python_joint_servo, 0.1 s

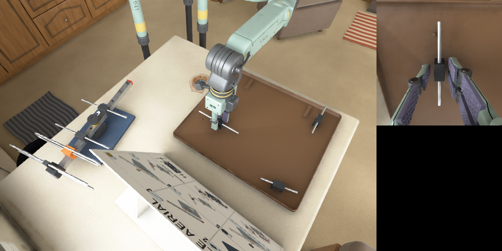R joints -63 87 91 119 93 90 85, 654 27 36, 0 1 -100, -63 78 0, 32. Torso joints 621. Base. Camera 1043 -150 671, -53 10 -84, 26 97 -4
arm.servo_j([-1.097, 1.527, 1.593, 2.071, 1.625, 1.575, 1.492])
arm.gripper.move(0.032)
torso.move(0.621)
base.move(0.000, 0.000, 0.000)

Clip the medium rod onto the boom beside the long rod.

arm.gripper.move(0.008)
